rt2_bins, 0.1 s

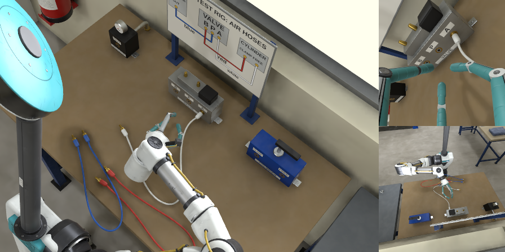R 643 -31 107, 80 29 -53, -49 -19 -85, 33, tips 0 -23 200, 20 12 199, -20 11 199. Base. Camera 82 -546 1556, 36 28 -89, 66 -75 3

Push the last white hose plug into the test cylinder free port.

0 117 135 127 127 132 148 206 128 128 128 128 128 128 128 128 128 128 128 128
